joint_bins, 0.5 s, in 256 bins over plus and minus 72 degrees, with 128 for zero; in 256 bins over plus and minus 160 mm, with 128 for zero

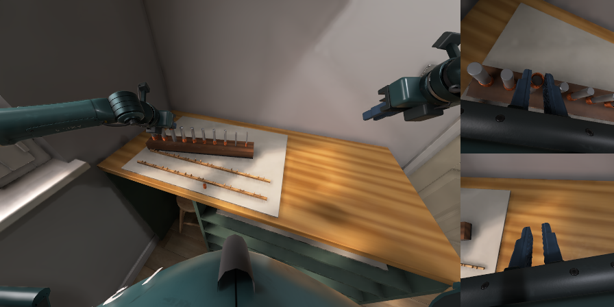R joints 126 79 -102 120 -99 76 42, 472 -349 232, 64 0 -76, 0 -100 0, 15. L joints 100 55 -103 106 -126 53 60, 601 238 115, 73 -8 -67, -10 -99 0, 18. Torso joints 266. Base. Head 1 42. Camera 112 2 418, 74 2 -67, 3 -100 0

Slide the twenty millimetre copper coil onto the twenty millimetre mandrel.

128 128 128 128 128 128 128 35 120 127 124 126 115 121 137 1 128 128 128 128 128 128
